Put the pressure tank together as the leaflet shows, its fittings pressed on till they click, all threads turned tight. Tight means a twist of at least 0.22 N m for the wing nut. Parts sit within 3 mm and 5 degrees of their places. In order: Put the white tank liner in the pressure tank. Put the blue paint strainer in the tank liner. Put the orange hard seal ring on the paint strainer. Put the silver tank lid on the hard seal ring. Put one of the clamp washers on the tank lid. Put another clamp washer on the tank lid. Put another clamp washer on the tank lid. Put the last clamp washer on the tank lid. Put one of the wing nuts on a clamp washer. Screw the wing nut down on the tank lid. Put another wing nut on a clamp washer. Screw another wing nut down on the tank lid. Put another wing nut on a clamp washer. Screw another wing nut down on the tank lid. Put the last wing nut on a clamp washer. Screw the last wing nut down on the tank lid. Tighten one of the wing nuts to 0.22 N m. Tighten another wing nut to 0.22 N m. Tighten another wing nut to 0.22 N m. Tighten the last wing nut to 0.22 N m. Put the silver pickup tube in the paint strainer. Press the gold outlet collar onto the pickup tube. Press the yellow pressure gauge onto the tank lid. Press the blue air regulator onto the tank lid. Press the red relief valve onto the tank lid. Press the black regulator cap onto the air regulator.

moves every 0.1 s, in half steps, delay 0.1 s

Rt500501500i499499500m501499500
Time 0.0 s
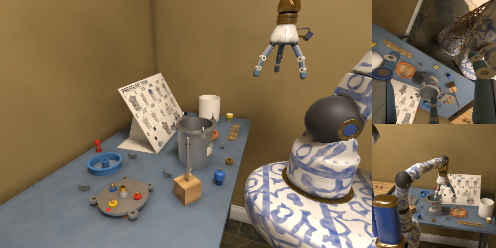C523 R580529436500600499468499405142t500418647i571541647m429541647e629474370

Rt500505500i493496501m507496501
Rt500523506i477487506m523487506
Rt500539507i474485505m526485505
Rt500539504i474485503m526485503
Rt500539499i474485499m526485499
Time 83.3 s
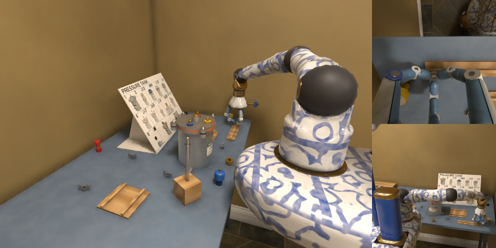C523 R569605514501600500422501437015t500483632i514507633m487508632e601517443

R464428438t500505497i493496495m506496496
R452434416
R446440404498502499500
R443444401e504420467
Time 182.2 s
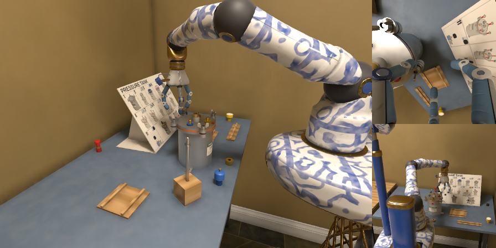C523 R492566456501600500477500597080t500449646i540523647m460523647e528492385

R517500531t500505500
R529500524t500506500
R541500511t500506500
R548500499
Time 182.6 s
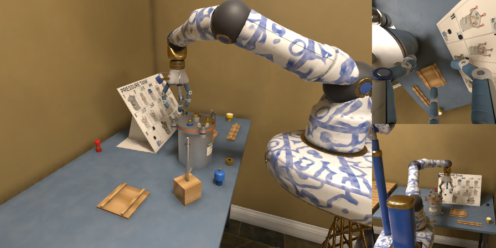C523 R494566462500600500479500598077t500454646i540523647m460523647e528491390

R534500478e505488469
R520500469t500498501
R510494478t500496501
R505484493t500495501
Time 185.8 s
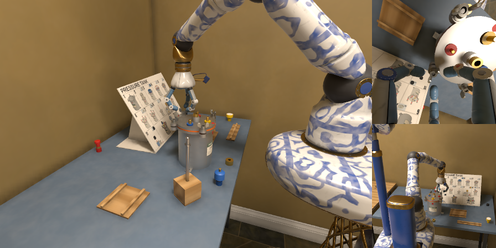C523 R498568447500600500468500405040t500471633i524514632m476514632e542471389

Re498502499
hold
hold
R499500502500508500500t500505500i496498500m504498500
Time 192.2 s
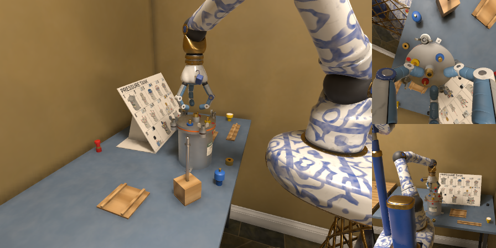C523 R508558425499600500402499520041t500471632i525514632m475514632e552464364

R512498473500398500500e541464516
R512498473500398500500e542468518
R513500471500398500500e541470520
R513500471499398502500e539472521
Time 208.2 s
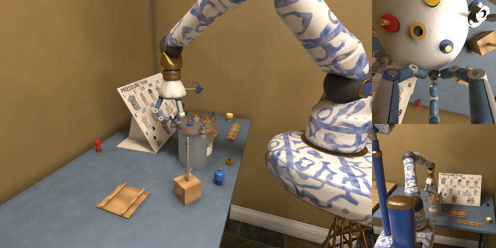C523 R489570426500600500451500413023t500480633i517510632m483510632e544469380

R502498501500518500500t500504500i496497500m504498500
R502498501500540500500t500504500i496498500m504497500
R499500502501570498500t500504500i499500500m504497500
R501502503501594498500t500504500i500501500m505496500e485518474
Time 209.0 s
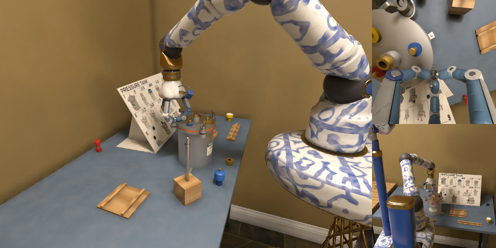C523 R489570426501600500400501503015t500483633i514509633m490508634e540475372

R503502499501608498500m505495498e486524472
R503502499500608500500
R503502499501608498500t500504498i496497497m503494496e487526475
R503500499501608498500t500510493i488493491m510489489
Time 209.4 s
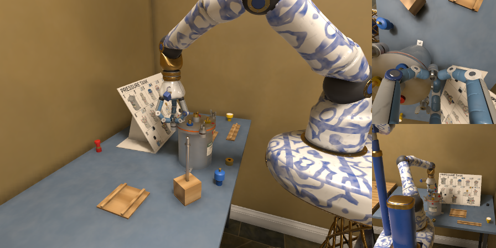C523 R489570427500600500433500574013t500482633i513508633m495509633e537480367

R503500499501608498500t500516489i482489484m516485482e487528475
R501500498500608500500t500517488i483490485m518483479
R501500498501608498500m516482480
R498500499501608498500m515482482e489530480
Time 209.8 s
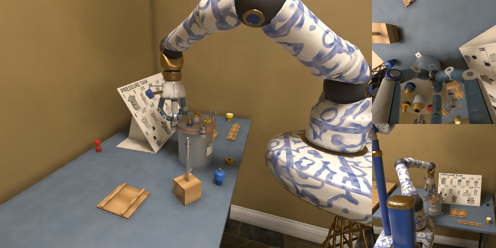C523 R489570426500600500506500600009t500484633i510505630m500510630e534485363

R500500500503608499500t500517488m510482485
R501500498503604499500m508481486e491530481
R498500499501584498500
R496500498501560498500m506479487
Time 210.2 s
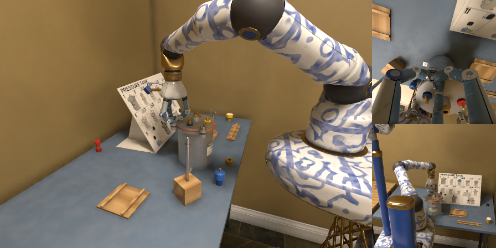C523 R490570426500600500569500572011t500484633i511504630m504512629e532491360

R496500500503534499500
Ri480493485m501477489
hold
R497500501500500500500t500517487i480493484m500476489
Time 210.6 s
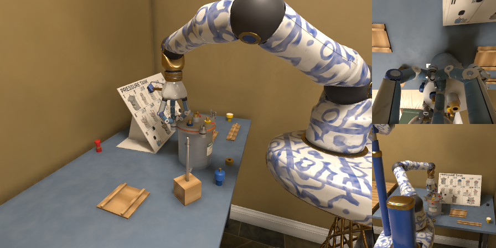C523 R490570426500600500578500562012t500484633i512503630m506512629e532492359

Rm499475490
hold
R497500501
Ri480494484m498474491
R500500500500500500500
Rt501518487m497473491
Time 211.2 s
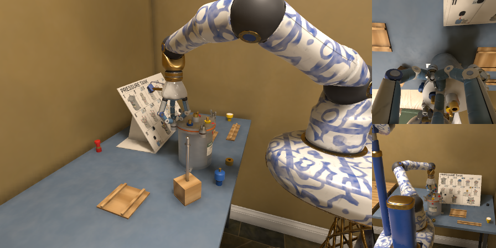C523 R490570426499600500577500564012t500483633i512503630m505512629e533491359

hold
hold
R500500500500500500500t501518486i479495483m496473491
hold
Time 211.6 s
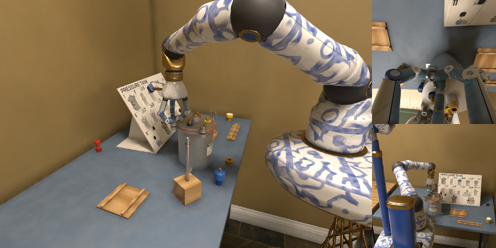C523 R490570426499600500576501565012t500483633i512503630m505512629e533491359

hold
Ri480495483m496473491
Rt500516489i483494485m498479493
R498500499501486498500t500507496i493497495m499492498
R498500499501460498500t500499500i502499500m498501500
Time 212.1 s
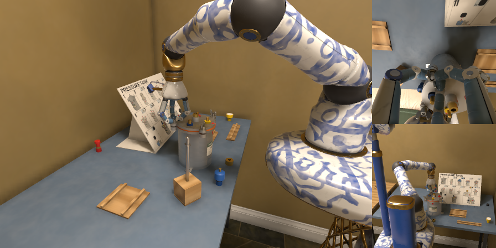C523 R490570426499600500574501567012t500483633i512503630m505511629e533490359

R498500499501448498500i503500500m497501500
R501498498500454500500t500498500i504501500m497501499e503492503
R501476498500490500500t500497500
R500448500500530500500t500495500i504503501m495502501
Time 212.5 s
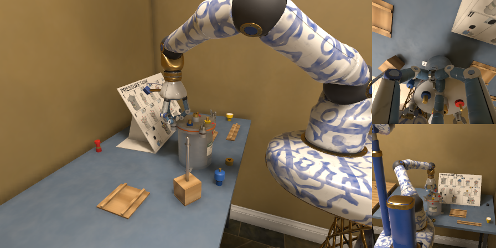C523 R490570426500600500549500587015t500482633i515503630m502513629e534488360

R501434498500542500500t500492500i507507502m483504503
R501436492501532498500t500496500i505507502m481502503
R504456480501494498500t500499500i502505502m484500503e516482488
R507480468498452499500t500502500m491497501e521478483
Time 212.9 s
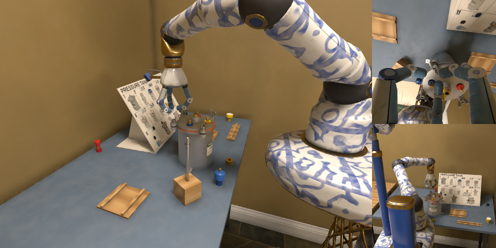C523 R490556425500600501568500574029t500475633i521509632m486515631e537484358

R509496460497420501500i499501501m496497501e528472482
R508500456499404502500e534466482
R512500453500398500500e537464486
R512498453500398500500e538462488
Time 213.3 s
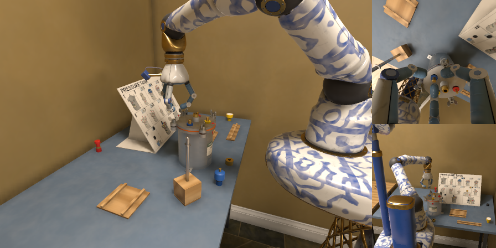C523 R492556416500600500514500599030t500477633i520511633m480512633e544477354

R510500452500398500500e538462493
R510500452498398499500e538464497
R510500452498398499500e539464502
R512500453497398501500e537464505
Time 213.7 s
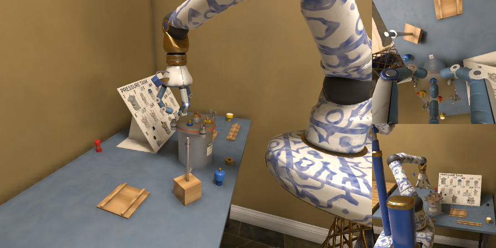C523 R494556406500600500442500581030t500477633i520511633m480512633e553469354

R510500452497398501500e536466507
R510498452498398499500e535470511
R509498454500398500500e534472513
R511500455499400502500e532472516
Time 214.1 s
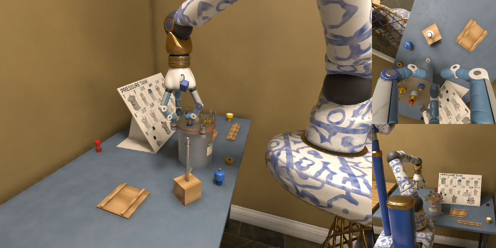C523 R496556395501600500402501518030t500477633i520511633m480512633e561462356

R512500453497398501500e530474517
R512500453498398499500e525478518
R510502456498404499500e521484516
R509504460498412499500e518488514
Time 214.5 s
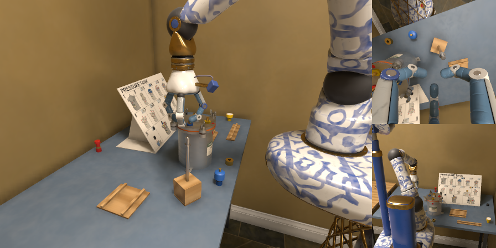C523 R499556385500600500416500446030t500477633i520511633m480512633e566457359

R507502468500434500500e513490510
R504502480500458500500e508494506
R502502490498478499500e503498503
hold
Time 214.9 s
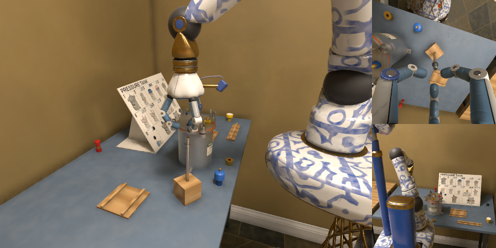C523 R500557380501600500447501415030t500477633i520511633m480512633e568456361

hold
hold
hold
R502484501499500502500
R503472499
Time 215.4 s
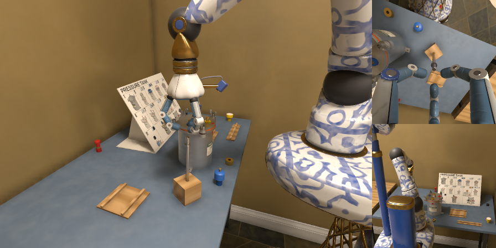C523 R500557379501600500448500415030t500477633i520511633m480512633e569455361

R504488500
R502520501
R500550500
R500562500
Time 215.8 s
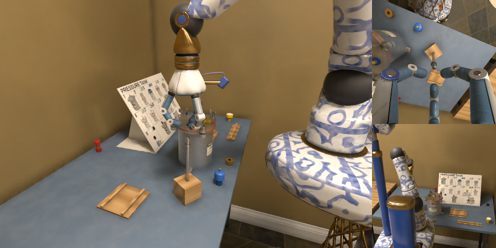C523 R500557379500600500448500415030t500477633i520511633m480512633e568456361

R502550501
R500530500
R502514501
hold
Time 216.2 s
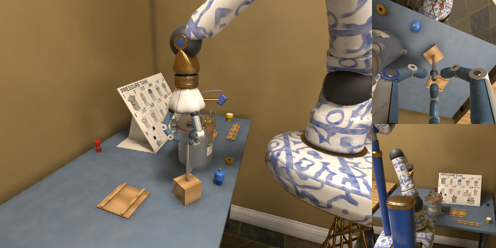C523 R500567379501600500448500415030t500477633i520511633m480512633e564458360

hold
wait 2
Rt500503500i497499500m502498500
Rt500505500i495498500m504497500
Rt500505500m504497500
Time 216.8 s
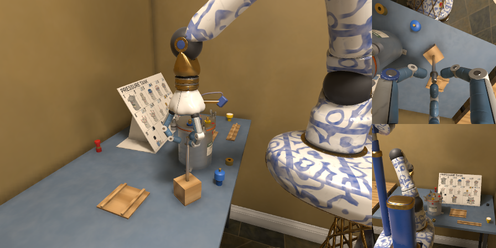C523 R501567379500600500448500415027t500478633i519511633m481511633e564458360

Rt500504500i495497500m505497500
Rt500503500i496497500m505497500
Rt500504500i496497500m505497500
Rt500504500i495497500m505497500
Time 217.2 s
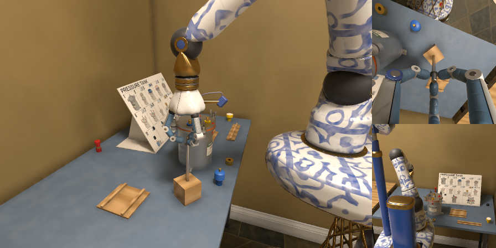C523 R501567379500600500448500415015t500484633i513508633m486508633e564458360

Rt500504500i495497500m505497500
Rt500504500i495497500m505497500
Ri499500500m501500500
Rt500502498i496498497m504498497
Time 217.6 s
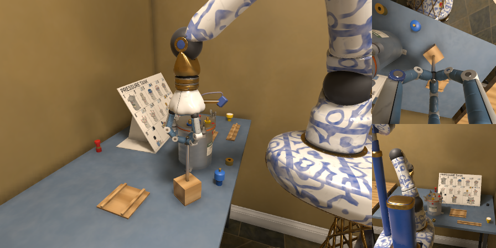C523 R501567379500600500448500415006t500487633i509505634m490505634e564458360

Rt500504496i493496494m507496494
R500496500t500506495i490494492m510494492
R500472500i491495493m509495493e514492497
R499442502e530482502
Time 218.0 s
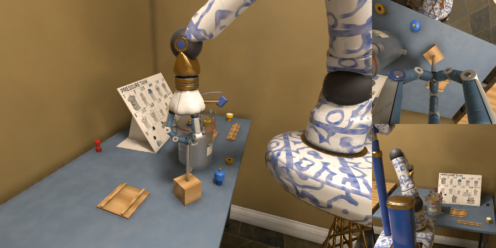C523 R501566379500600500448500415005t500488632i508505632m491505632e566457360

R500410504502500501500
R500390511i492495494
R503390532
R508398556
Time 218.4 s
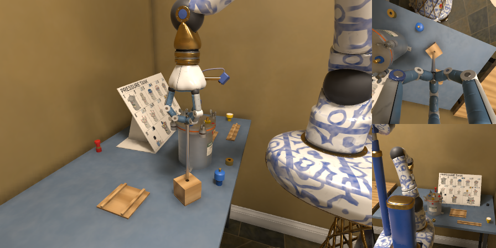C523 R501546381499600500448500415005t500488632i508505632m491505632e575451366

R510404572
R511410579e518488530
R511414584e509494524
R512418588e501496522
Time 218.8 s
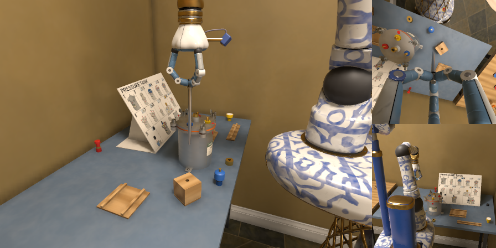C523 R503526396500600500448499415005t500488632i508505632m491505632e580448373

R515436600e490500522
R516458608e478504521
R514480607e471510520
R513492595e470510519
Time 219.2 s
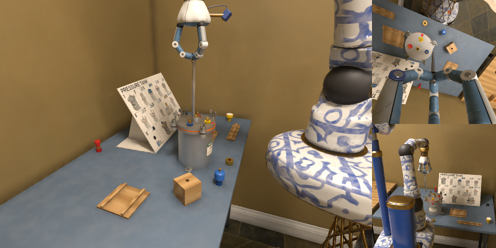C523 R506514417500600500448500415005t500488632i508505632m491505632e576449378

R512496568e477508514
R508498543e485506509
R503498519e494504504
Re499500502
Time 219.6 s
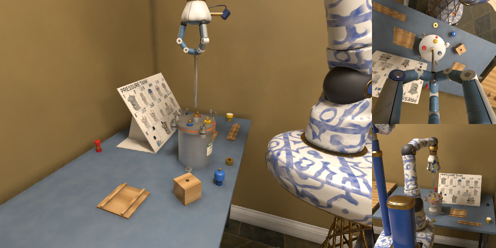C523 R509513430500600500448500415005t500488632i508505632m491505632e572450380

R500500500
hold
hold
hold
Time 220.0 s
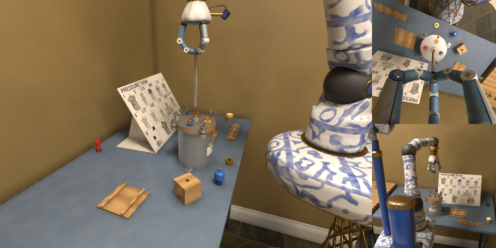C523 R509513431500600500448500415005t500488632i508505632m491505632e572450380

R503520499499500502500
R503540497
R503538497
R501526498
